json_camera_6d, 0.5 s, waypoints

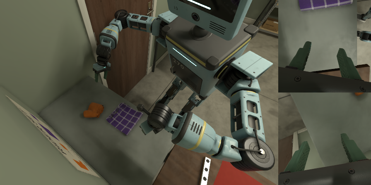R -273 -98 959, -24 76 60, -61 36 -70, 64. L 49 176 676, -13 44 89, 82 -45 34, 53. Base. Camera 1617, 2 -59 -81
{"right": {"position": [-0.273, -0.098, 0.959], "rotation": [0.750, 0.542, -0.378, -0.614, 0.360, -0.703], "gripper": 0.064}, "left": {"position": [0.049, 0.176, 0.676], "rotation": [-0.551, -0.778, 0.302, 0.825, -0.452, 0.341], "gripper": 0.053}, "base": [0.000, 0.000, 0.000]}

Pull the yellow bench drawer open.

{"right": {"position": [-0.208, -0.094, 0.984], "rotation": [0.818, 0.411, -0.403, -0.521, 0.233, -0.821], "gripper": 0.050}, "left": {"position": [0.056, 0.165, 0.696], "rotation": [-0.620, -0.737, 0.269, 0.772, -0.510, 0.380], "gripper": 0.053}, "base": [0.000, 0.000, 0.000]}
